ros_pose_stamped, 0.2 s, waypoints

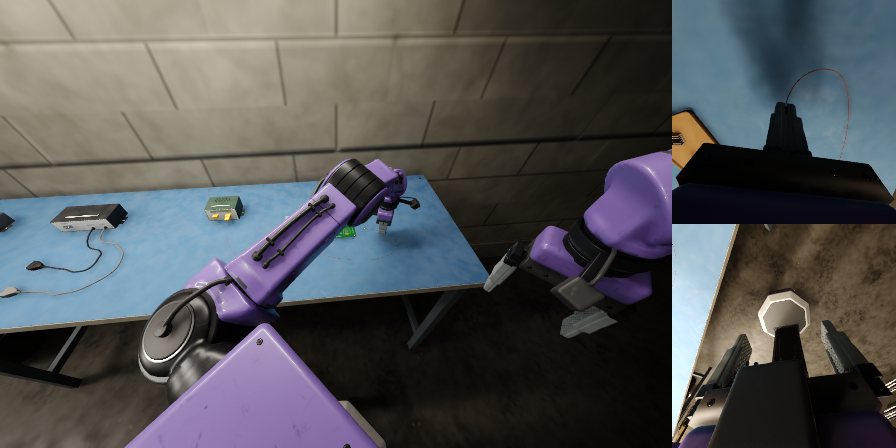R 420 -64 326, 0 0 -100, 0 -100 0, 94. L 641 300 46, 1 -1 -100, -90 -43 -1, 1. Base. Camera 111 54 654, 52 46 -72, 67 -74 0
right_pose: {position: {x: 0.4204, y: -0.0639, z: 0.3257}, orientation: {x: -1.000, y: 0.001, z: 0.001, w: 0.001}}
right_gripper: {position: 0.0940}
left_pose: {position: {x: 0.6412, y: 0.2998, z: 0.0465}, orientation: {x: -0.844, y: 0.536, z: -0.007, w: 0.000}}
left_gripper: {position: 0.0011}
base: {forward: 0.0000, left: 0.0000, turn_left: 0.000}

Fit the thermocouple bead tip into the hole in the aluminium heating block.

right_pose: {position: {x: 0.4199, y: -0.0636, z: 0.3259}, orientation: {x: -1.000, y: 0.001, z: 0.000, w: 0.001}}
left_pose: {position: {x: 0.6236, y: 0.3251, z: 0.0852}, orientation: {x: -0.860, y: 0.503, z: -0.075, w: -0.028}}
left_gripper: {position: 0.0038}
base: {forward: 0.0001, left: 0.0000, turn_left: 0.000}
